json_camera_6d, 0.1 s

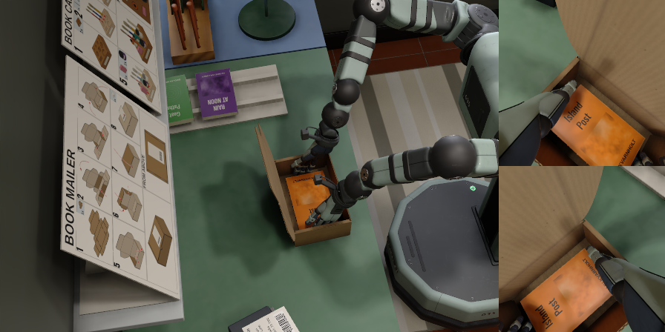R 166 41 1865, -4 100 3, -35 -4 94, 25, tips 47 87 63, 23 120 82, 4 129 86, -15 122 82. L 176 92 1829, -35 -27 90, 11 -96 -24, 23, tips 46 -87 63, 23 -120 83, 3 -125 91, -15 -122 81. Base. Camera 1653, -7 -55 -83
{"right": {"position": [0.166, 0.041, 1.865], "rotation": [-0.936, -0.032, -0.352, -0.350, -0.042, 0.936], "gripper": 0.025, "thumb": [0.047, 0.087, 0.063], "index": [0.023, 0.120, 0.082], "middle": [0.004, 0.129, 0.086], "ring": [-0.015, 0.122, 0.082]}, "left": {"position": [0.176, 0.092, 1.829], "rotation": [-0.931, -0.019, -0.364, 0.114, -0.963, -0.243], "gripper": 0.023, "thumb": [0.046, -0.087, 0.063], "index": [0.023, -0.120, 0.083], "middle": [0.003, -0.125, 0.091], "ring": [-0.015, -0.122, 0.081]}, "base": [0.000, 0.000, 0.000]}

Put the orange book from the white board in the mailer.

{"right": {"position": [0.165, 0.039, 1.864], "rotation": [-0.936, -0.032, -0.352, -0.350, -0.044, 0.936], "gripper": 0.025, "thumb": [0.047, 0.087, 0.063], "index": [0.023, 0.121, 0.081], "middle": [0.004, 0.129, 0.085], "ring": [-0.015, 0.122, 0.081]}, "left": {"position": [0.176, 0.091, 1.828], "rotation": [-0.931, -0.019, -0.364, 0.114, -0.963, -0.242], "gripper": 0.023, "thumb": [0.046, -0.087, 0.063], "index": [0.022, -0.120, 0.082], "middle": [0.003, -0.129, 0.086], "ring": [-0.015, -0.122, 0.081]}, "base": [0.000, 0.000, 0.000]}
